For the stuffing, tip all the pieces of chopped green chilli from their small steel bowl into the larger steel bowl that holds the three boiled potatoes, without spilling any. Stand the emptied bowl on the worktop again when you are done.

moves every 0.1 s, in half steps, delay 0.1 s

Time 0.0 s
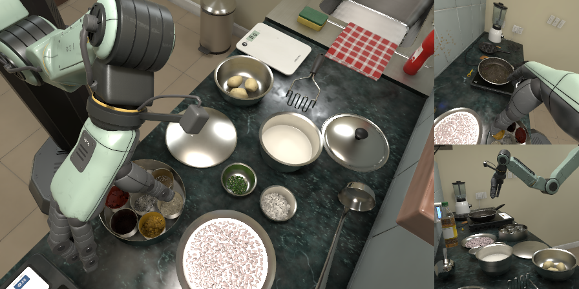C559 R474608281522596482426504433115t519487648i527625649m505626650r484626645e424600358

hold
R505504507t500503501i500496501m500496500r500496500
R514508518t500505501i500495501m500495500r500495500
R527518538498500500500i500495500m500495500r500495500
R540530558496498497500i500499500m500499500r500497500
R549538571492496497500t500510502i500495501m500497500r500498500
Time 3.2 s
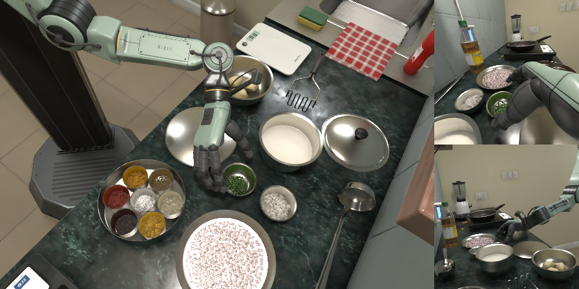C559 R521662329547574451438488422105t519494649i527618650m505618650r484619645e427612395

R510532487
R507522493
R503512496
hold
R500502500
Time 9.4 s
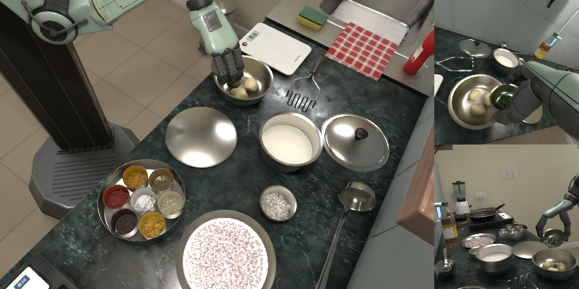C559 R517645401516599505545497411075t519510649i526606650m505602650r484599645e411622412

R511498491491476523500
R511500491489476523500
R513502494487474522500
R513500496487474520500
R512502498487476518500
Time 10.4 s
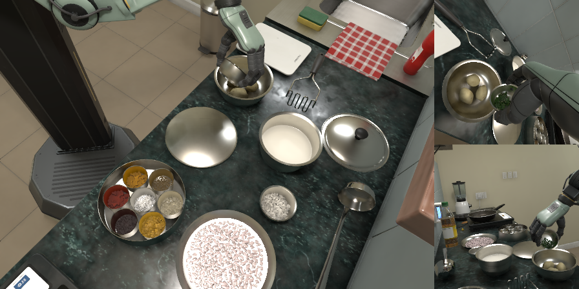C559 R523646397477595477581505442075t519510649i526606650m505602650r484599645e427612413

R514504504482476514500
R511506508480476513500
R511508508478474513500
R511506508478474511500
R511506510478476511500
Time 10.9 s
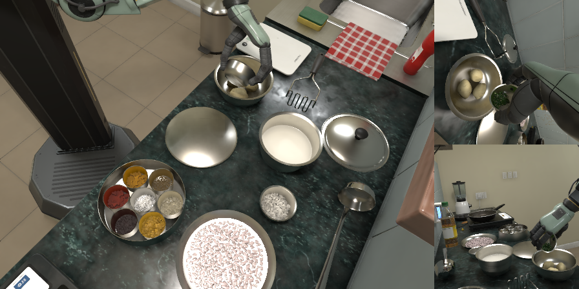C559 R526648397472585455591509460075t519510649i526606650m505602650r484599645e430609417

R509506509479476509500
R509506509479476507500
R507506511479478507500
R505504509479480505500
R503504508481480503500
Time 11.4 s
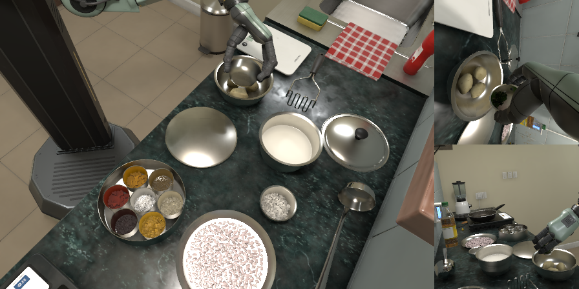C559 R529649399478570433597512480075t519510649i526606650m505602650r484599645e429609421

R503504508481482503500
R503504508481484503500
R503506510479484503500
R500506512477486503500
R500506512477492503500
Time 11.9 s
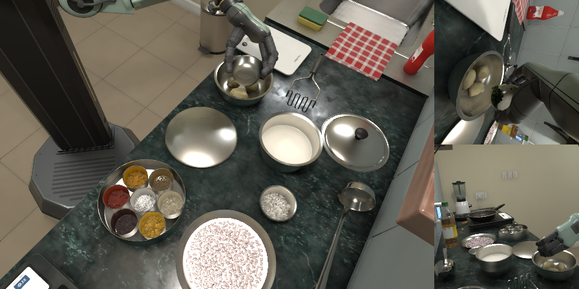C559 R531649400488555418599514495075t519510649i526606650m505602650r484599645e425611423

R500506512475494503500
R500506512473496502500
R501506510476498501500
R501504508482500501500
R499504506486500502500
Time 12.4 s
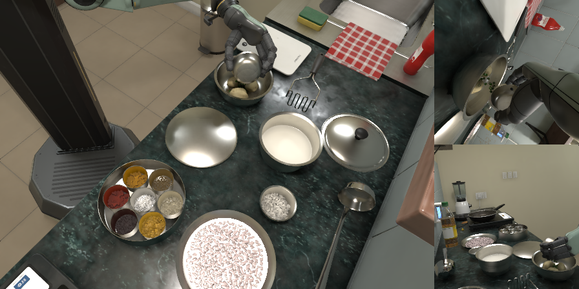C559 R531650403493534406599516498075t519510649i526606650m505602650r484599645e427609428

hold
hold
R500498500
hold
hold
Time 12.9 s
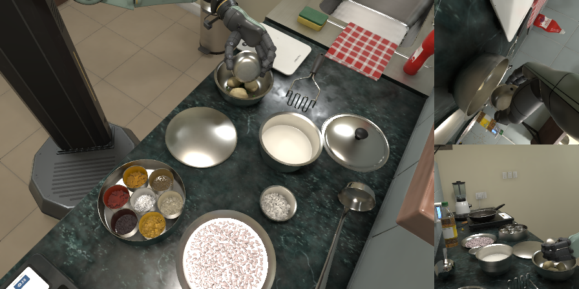C559 R531651404493525404599516497075t519510649i526606650m505602650r484599645e428607430

hold
hold
R498486488501504494500
R497472475504508488500
R496470469507512481500
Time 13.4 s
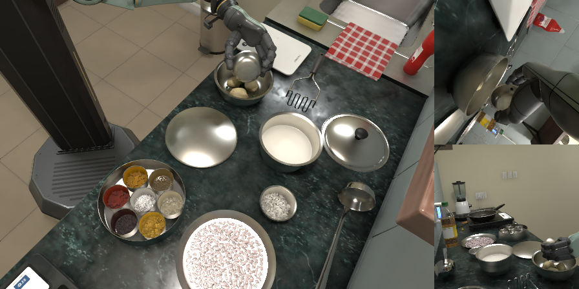C559 R531649403492526404599514495075t519510649i526606650m505602650r484599645e428607429

R495474465510516473500
R495478465510516469500
R495480465510518469500
R493484461510518469500t499517499i500490500m501494500
R494486459510518469500
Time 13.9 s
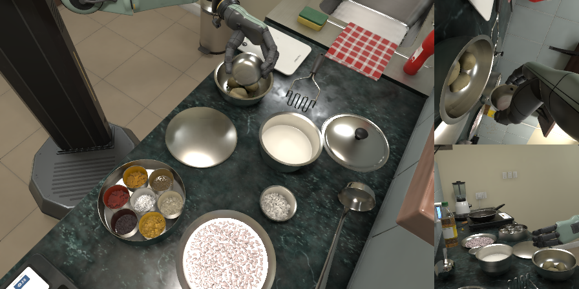C559 R530643394486538409598491481075t519510649i526606650m505602650r484599645e426610425

R494488457510518471500
R494486455508518471500
R494488453508518471500
R494490453510518469500
R493492453510518469500
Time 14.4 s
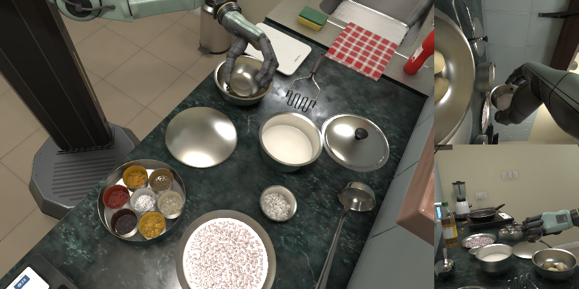C559 R528640382484551416586466463075t519510648i527606650m506602650r484599645e426612420

R493494451510518471500
R493494451510518471500
R493494451510518469500
R493496451510516469500
R493498451510516471500
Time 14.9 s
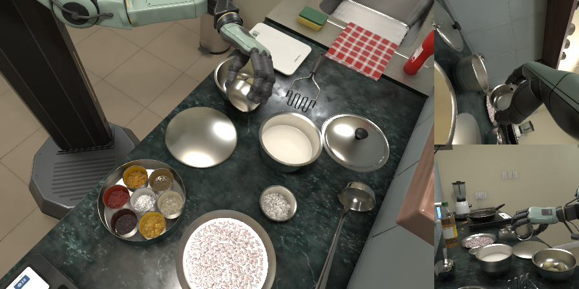C559 R527639368487565425565448444075t518510648i527606650m506602650r484599645e426613414

R493498453510518471500t501517499m500493499
R494498453510518471500
R494500453510518469500
R494502455510518469500
R494504457510518471500
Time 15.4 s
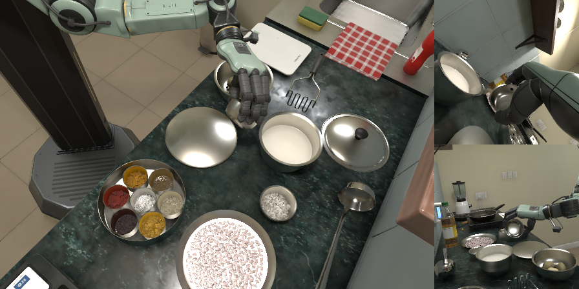C559 R525639356495574433541440431075t519510649i527606650m505602650r484599645e426613408

R494504459510518471500
R494506459510518471500
R493508461510518471500
R495510463510518469500
R495510465510518469500
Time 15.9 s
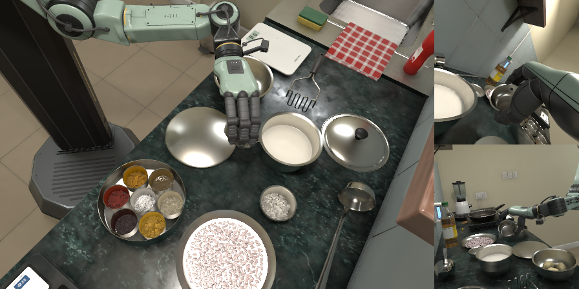C559 R524641344508581442506441419075t519510649i527606650m505602650r484599645e427612403

R494510469510516471500t502517499
R496512471510516471500
R496516471510518469500
R498516473510518469500
R497516477512518471500
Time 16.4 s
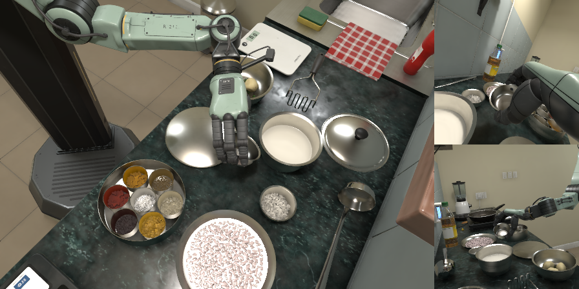C559 R524645336522582447479451415075t520510649i527606650m505602650r484599645e428611399

R497518479512518471500
R497520481510518471500
R496522483510518469500
R498526486510518469500
R498532488510516471500
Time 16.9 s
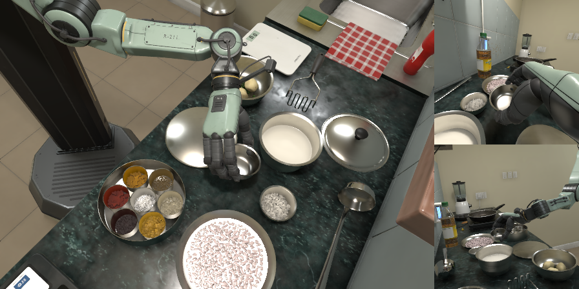C559 R524651329538578451450473418075t520510649i527606650m505602650r484599645e429610395

R498552488509512479500
R498568488506508487500
R499560494503504492500
R500544498
R500528502
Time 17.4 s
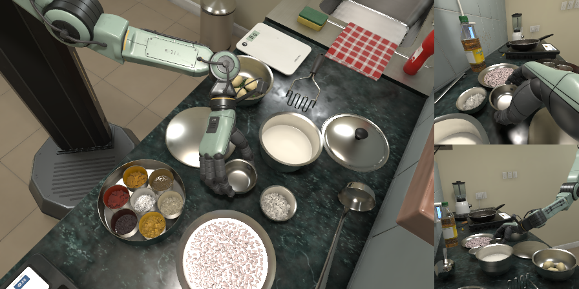C559 R524665326547574451438488422075t520510649i527606650m505602650r484599645e431607393

R500514502
hold
hold
R498500500t500513499i500492500m500495499
Rt500504500i500497500m500498500
